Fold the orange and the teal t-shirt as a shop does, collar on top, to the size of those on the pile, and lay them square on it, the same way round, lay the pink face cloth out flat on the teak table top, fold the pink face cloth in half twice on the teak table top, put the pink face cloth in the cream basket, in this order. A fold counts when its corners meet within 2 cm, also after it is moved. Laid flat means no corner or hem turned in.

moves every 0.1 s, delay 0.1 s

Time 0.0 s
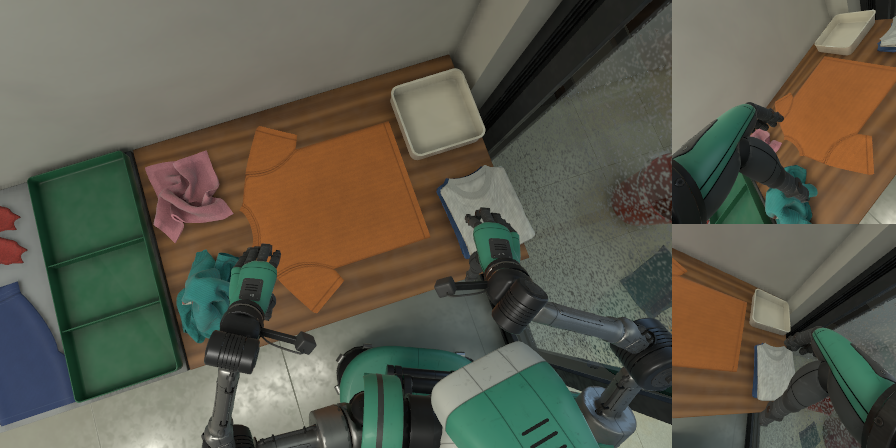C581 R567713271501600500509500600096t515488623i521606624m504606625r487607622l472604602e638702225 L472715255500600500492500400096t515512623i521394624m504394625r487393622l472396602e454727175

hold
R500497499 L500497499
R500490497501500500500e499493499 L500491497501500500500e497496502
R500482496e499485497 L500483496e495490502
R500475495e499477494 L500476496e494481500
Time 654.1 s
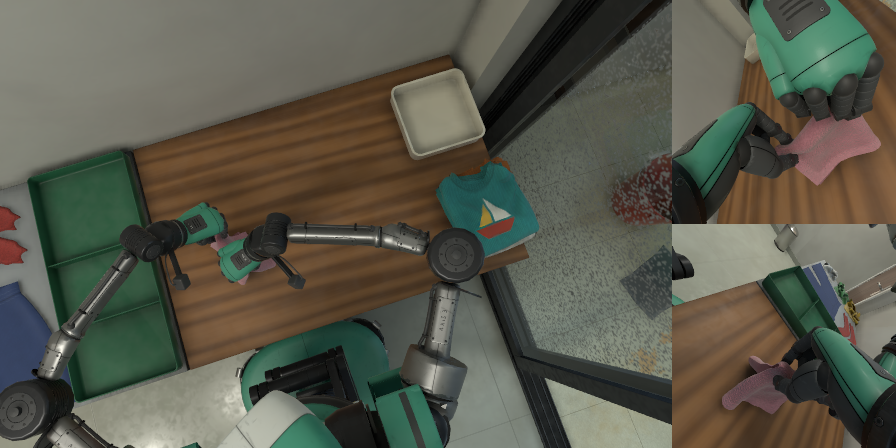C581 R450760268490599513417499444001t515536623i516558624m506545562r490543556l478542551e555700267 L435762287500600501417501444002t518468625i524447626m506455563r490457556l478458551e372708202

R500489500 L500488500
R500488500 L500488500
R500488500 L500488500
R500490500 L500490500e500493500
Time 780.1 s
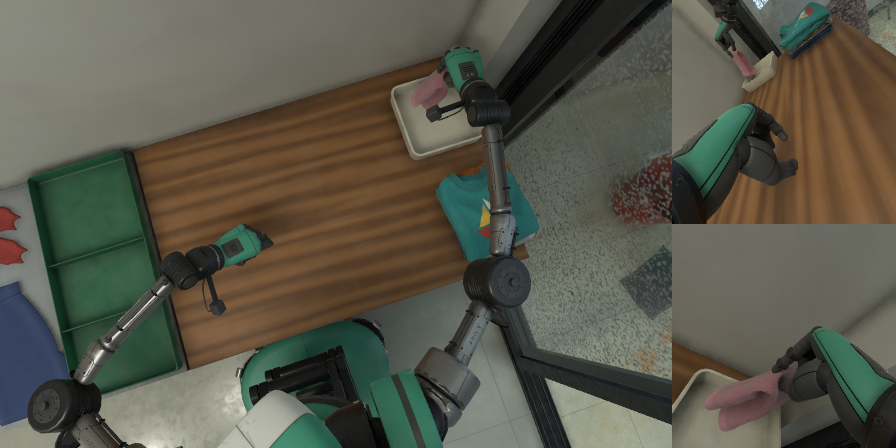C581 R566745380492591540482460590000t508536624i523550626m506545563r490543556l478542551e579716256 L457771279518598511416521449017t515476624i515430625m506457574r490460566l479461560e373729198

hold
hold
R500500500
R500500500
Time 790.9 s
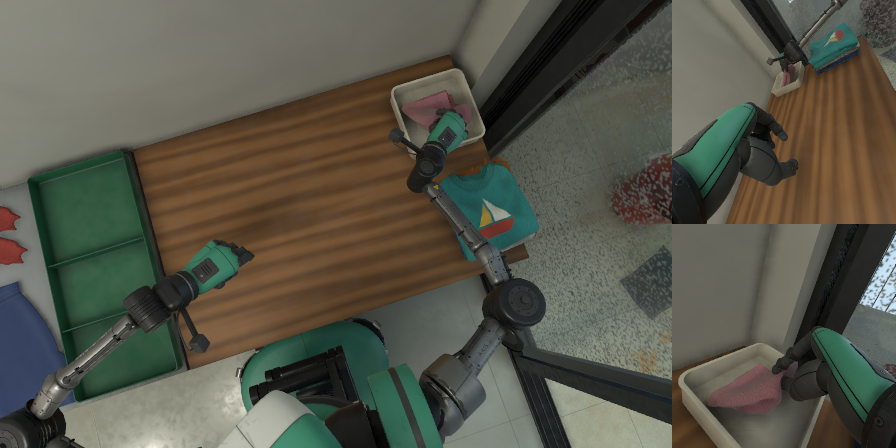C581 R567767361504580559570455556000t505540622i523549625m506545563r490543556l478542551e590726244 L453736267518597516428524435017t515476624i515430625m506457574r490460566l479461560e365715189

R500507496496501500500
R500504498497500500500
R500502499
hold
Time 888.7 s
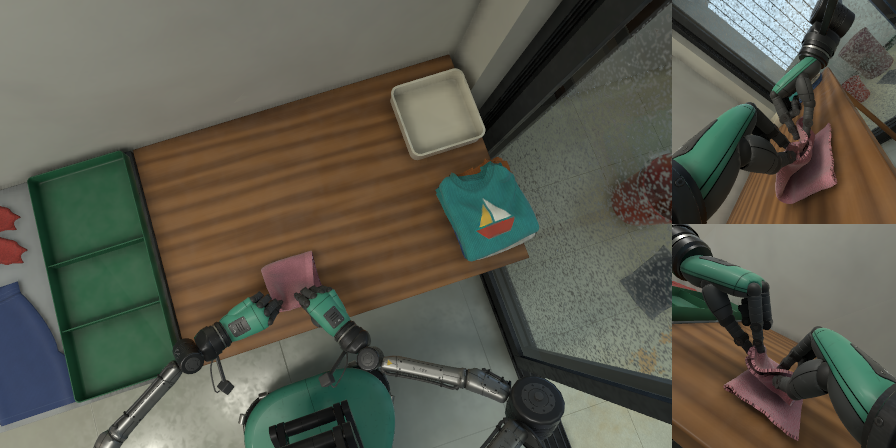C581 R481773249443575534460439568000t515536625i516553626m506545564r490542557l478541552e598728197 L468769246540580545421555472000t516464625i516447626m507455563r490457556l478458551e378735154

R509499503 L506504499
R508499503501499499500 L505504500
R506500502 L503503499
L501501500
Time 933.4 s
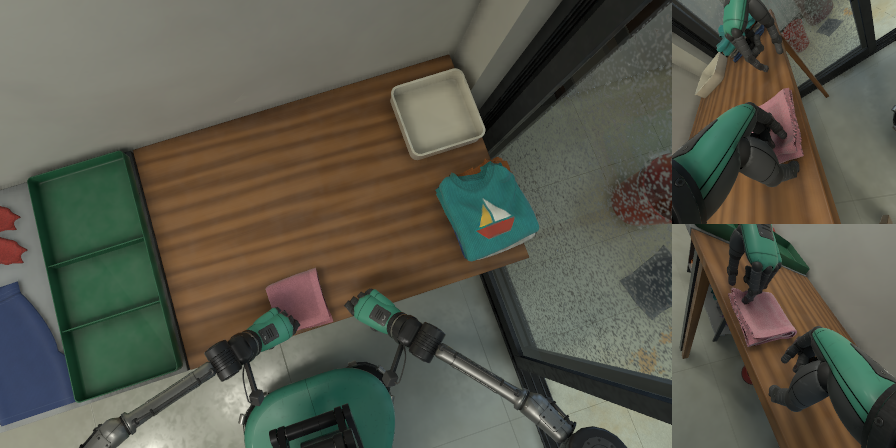C581 R517777242486599508416483551023t515521624i515573625m507544574r490541566l479539560e609702182 L470783232496600508412500453022t515479624i515427625m507457574r490460566l479461560e390698172

hold
hold
R501500498500501500500 L500498500
R501500497501502501500 L499496500
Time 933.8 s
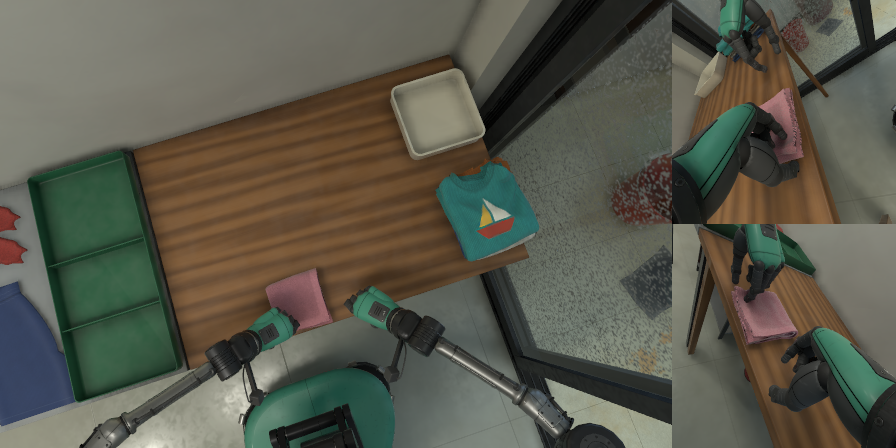C581 R517776243487599507414485549023t515521624i515573625m507544574r490541566l479539560e608702183 L470783232496600508412500453022t515479624i515428625m507457574r490460566l479461560e390698172

R501501496501504501500 L499494500
R501501495501504501500 L499493500
R501501495501505501500 L499493500i500499500
R501501494501505502500 L499493500
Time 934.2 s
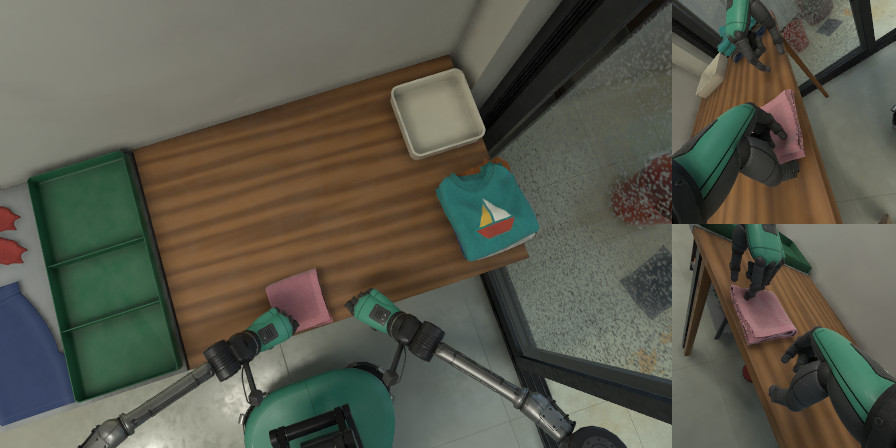C581 R518777242486599508416484552023t515521624i515573625m507544574r490541566l479539560e609701182 L469781232495600508412500453022t515479624i515428625m507457574r490460566l479461560e390697171

R501501494502506502500 L499493501
R501501493502506502500 L500493501
R501501493502506502500 L500494502500498500500e500493500
R501501493502506503500 L500495502500495500500i500501500e503493502
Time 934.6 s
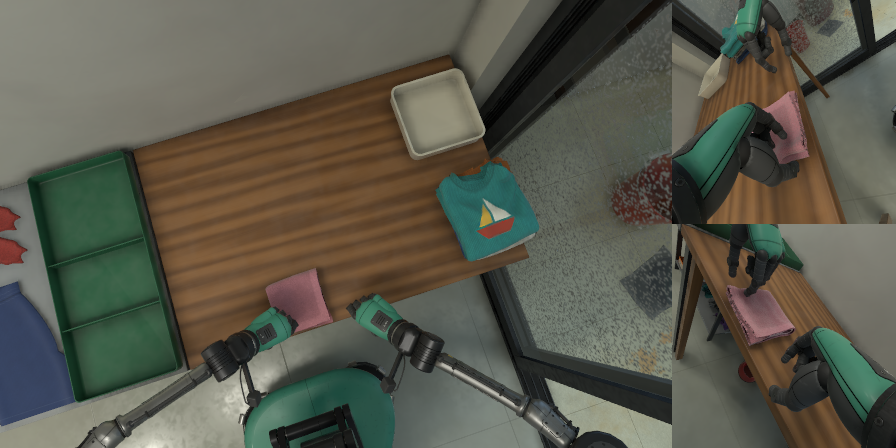C581 R518777239485598512421481558023t515521624i515573625m507544574r490541566l479539560e610699180 L469778232496600508412500453022t515479624i515427625m507457574r490460566l479461560e389696171

R502502493503506503500 L501497504499489499500e503493502
R501502492503506503500 L503497507498485498500e504496503
R501502492503507503500 L505498510498482498500
R501501492504507504500 L506497513498480498500
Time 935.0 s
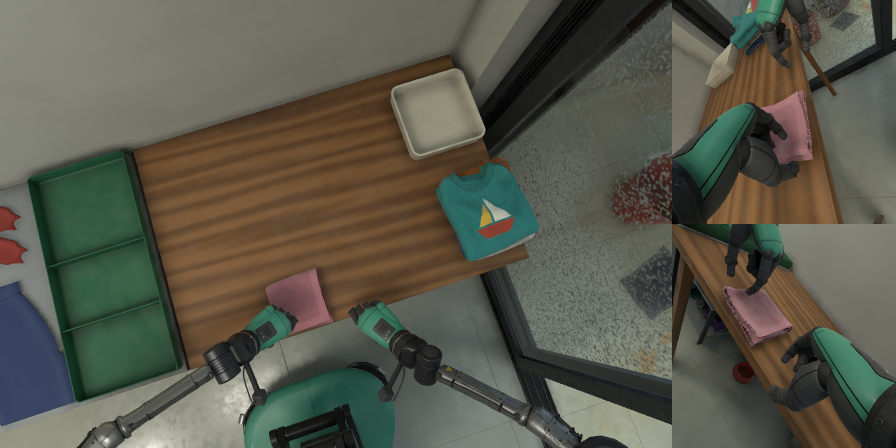C581 R519778236482597516427476563023t515521624i515573625m507544574r490541566l479539560e611697178 L469777234496600506419500442022t515479624i515428625m507457574r490460566l479461560e390693171

R501502492504507504500 L508498514498479498500
R501501492504507504500 L508498515499479498500
R501501492504507504500 L509499514499480499500
R501501492504507504500 L508499514498480499500
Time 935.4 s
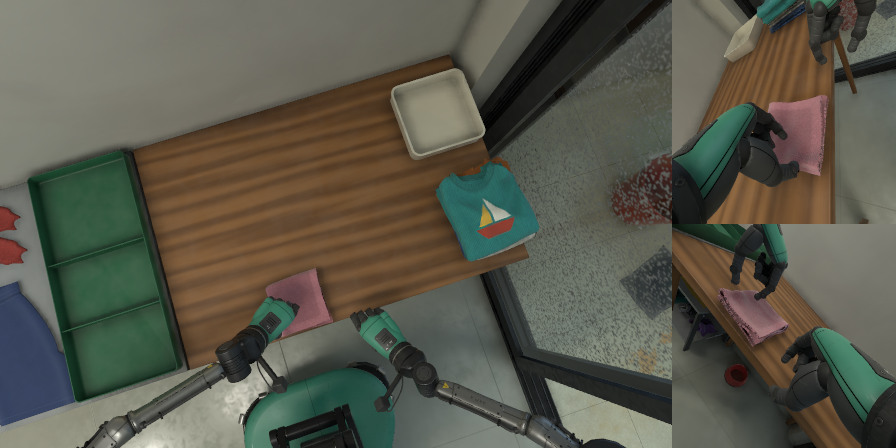C581 R519779233479595522434469569023t515521624i515573625m507544574r490541566l479539560e611696177 L472776239498600503438501422022t515479624i515428625m507457574r490460566l479461560e393696174

R501502492504506504500 L508499512498480498500
R501501492505506504500 L506500509499481499500e512506508
R501502491505505504500 L506503507500484499500e511505507
R501502491505505504500 L505505506500486500500
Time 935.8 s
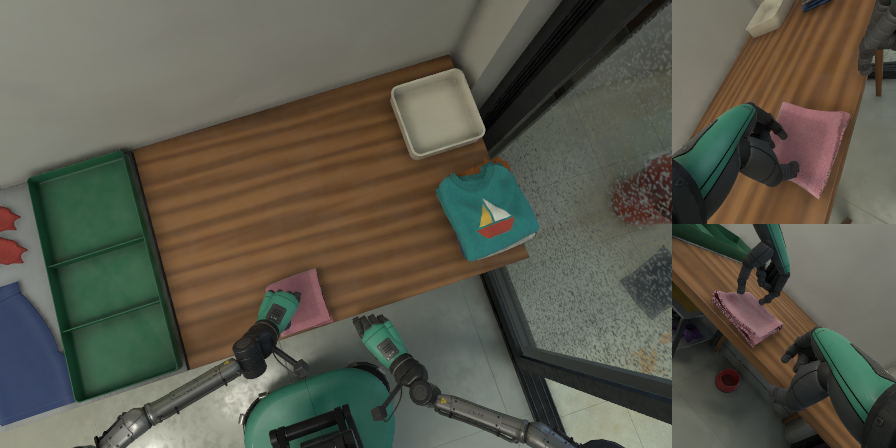C581 R519780230476592530443462572023t515521624i515573625m507544574r490541566l479539560e612696176 L476776244500600500462500408022t515479624i515428625m507457574r490460566l479461560e398700177

R501502492505504503500 L505507505500487500500
R500501492505504503500 L505508504500488501500
R500501494505504503500 L503508503500489501500
R500501496504504503500 L502507502500490500500
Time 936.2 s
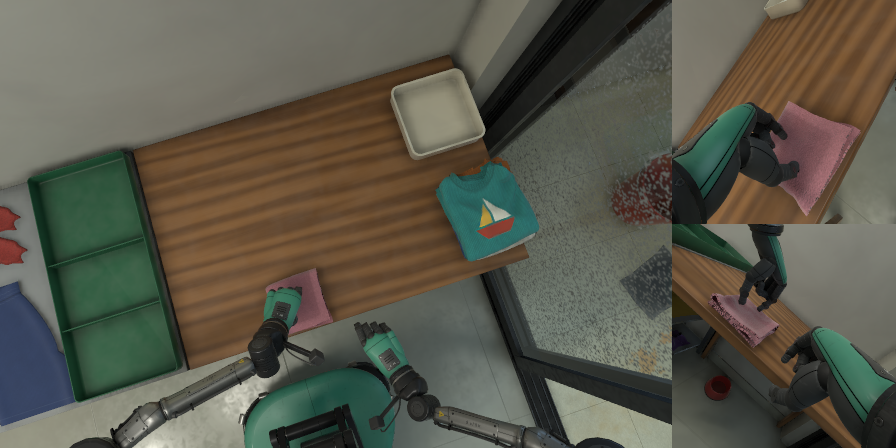C581 R520780227474589538449454573023t515521624i515573625m507544574r490541566l479539560e612698176 L477778246500600500480500402022t515479624i515428625m507457574r490460566l479461560e403703180

L500506501500493500500
R500500499501501501500 L500505500
L500504499
L500504499
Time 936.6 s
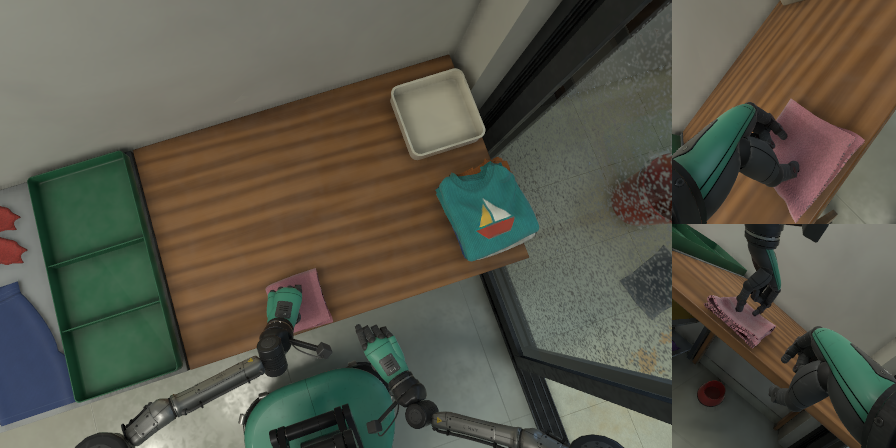C581 R519780227473587542453450573023t515521624i515573625m507544574r490541566l479539560e611700177 L478781247500600500490500401022t515479624i515428625m507457574r490460566l479461560e405705181

L500503500
L500503500
L500503500
hold
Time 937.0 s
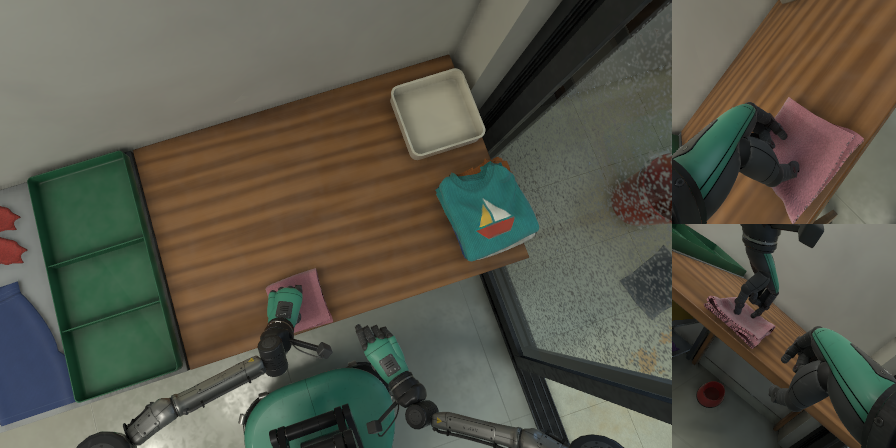C581 R519780226473586542454450573023t515521624i515573625m507544574r490541566l479539560e611700177 L478782247500600500489500401022t515479624i515428625m507457574r490460566l479461560e405706181

L500501500
hold
hold
L500500502500502500500
L499500504501505500500i499500500
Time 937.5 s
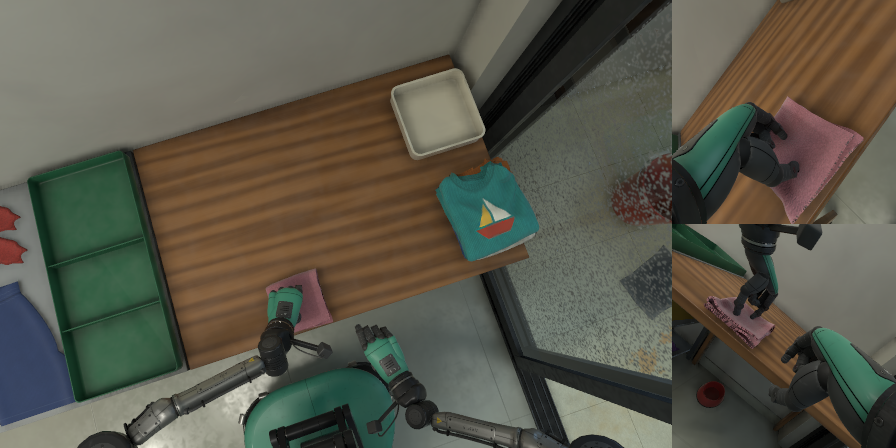C581 R519780226473586542454450573023t515521624i515573625m507544574r490541566l479539560e611700177 L478783247500600500489500401022t515479624i515428625m507457574r490460566l479461560e406706181

L499500505501506500500t499500500
L499500506500507500500
L499500506500508500500i500499500e500495501
L499500506500508500500
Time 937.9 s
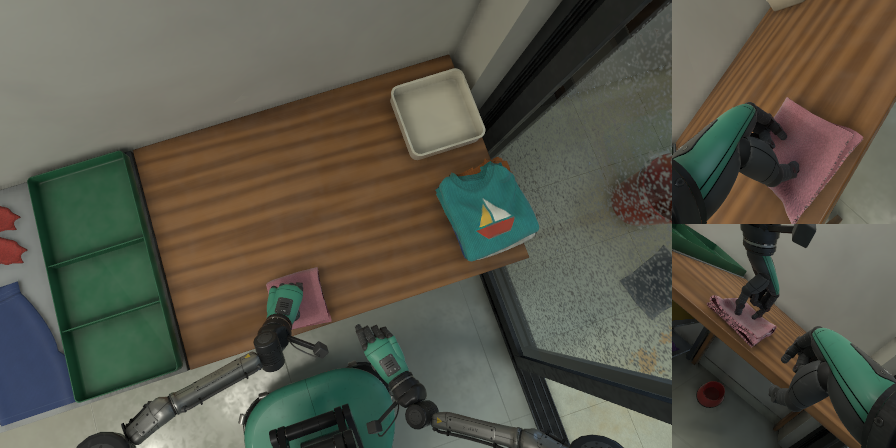C581 R519780226473586542454450573023t515521624i515573625m507544574r490541566l479539560e611700177 L478783249499600501480500402022t515479624i515428625m507457574r490460566l479461560e405706180

L499500507500509500500t500499500
L500500507500510499500
L500500507500510499500
L500500507500510500500
